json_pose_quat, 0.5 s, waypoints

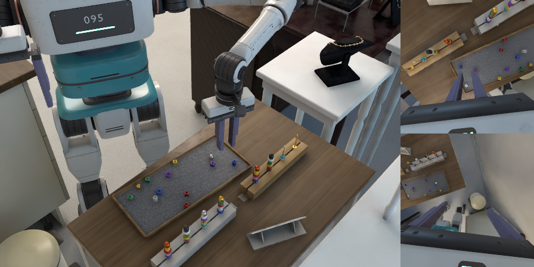R 425 -200 384, 0 0 -100, 0 -100 0, 128. L 404 278 98, 0 0 -100, 11 -99 0, 25. Camera 1153 -35 966, -66 21 -72, 30 95 0
{"right": {"position": [0.425, -0.200, 0.384], "rotation": [0.000, 1.000, 0.000, 0.000], "gripper": 0.128}, "left": {"position": [0.404, 0.278, 0.098], "rotation": [0.002, -0.999, -0.054, -0.001], "gripper": 0.025}}

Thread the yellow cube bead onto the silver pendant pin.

{"right": {"rotation": [0.000, 1.000, -0.001, 0.000]}, "left": {"position": [0.363, 0.144, 0.037], "rotation": [0.000, -0.984, -0.179, 0.000]}}
